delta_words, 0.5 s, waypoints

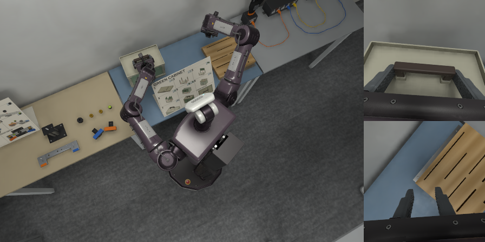R 210 1370 994, 11 94 32, 95 0 -32, 38. L -244 1412 825, -32 59 74, 92 0 40, 105. Base. Camera 2406, 2 96 27, 100 -2 0

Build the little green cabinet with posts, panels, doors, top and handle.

R right 1 up 1 near 1 tipaway 0 L right 1 up 5 near 4 tipaway 0 open 5 B500500500
